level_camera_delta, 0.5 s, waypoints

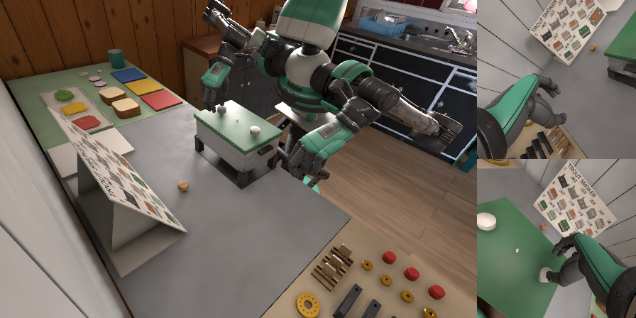R -45 433 786, 1 100 1, -58 1 -81, 40, tips 15 19 125, 24 74 125, 6 74 126, -10 40 66, -21 39 60. L 196 408 455, 0 100 0, 94 0 33, 45, tips 15 -17 124, 24 -77 125, 6 -76 126, -10 -40 66, -21 -39 60. Base. Camera 638, 5 65 76, 100 -7 0

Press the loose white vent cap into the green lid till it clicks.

R516513523499500501499t500500500i500500500m500500500r500499499l500500500 L500499500500500501499t500500500i500499500m500500500r500500499l500500500 B500500500
